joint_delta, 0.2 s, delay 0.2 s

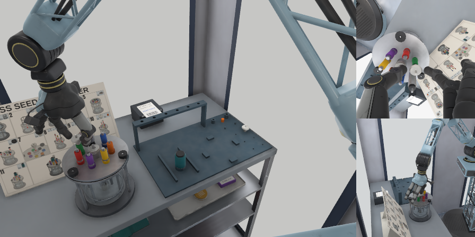R joints -24 42 30 95 -34 49 15, 590 496 243, 11 -2 -99, 57 82 5, 42, tips 0 -34 176, 30 113 166, 0 32 179, -30 113 166. Torso joints 647. Camera 2 285 690, 81 -12 -58, -16 -99 -1

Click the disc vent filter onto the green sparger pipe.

R510497510496513507487501t500500500i500511492m500499500r500511491
